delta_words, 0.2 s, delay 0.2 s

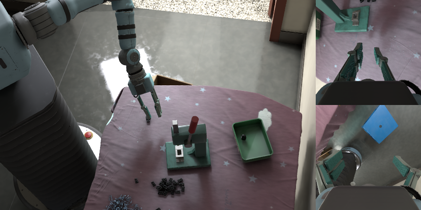R -726 1249 198, 0 100 0, -85 0 -53, 120. L -165 1444 819, 29 78 -56, -96 24 -16, 30. Camera 1524, -9 86 50, 99 10 0

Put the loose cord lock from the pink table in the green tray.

R right 0 L left 33 down 17 away 24 tipaway 2 cw 8 open 3
